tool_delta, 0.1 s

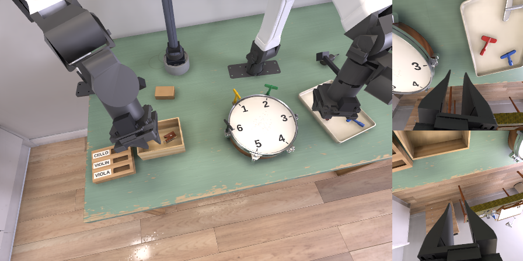R -119 422 177, 29 82 -49, 94 -15 31, 29. L 344 515 318, 3 98 -19, 99 -5 -10, 29. Camera 612, -4 90 44, 100 4 0

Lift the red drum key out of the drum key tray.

R502539504496500489501 L523542520505499503500
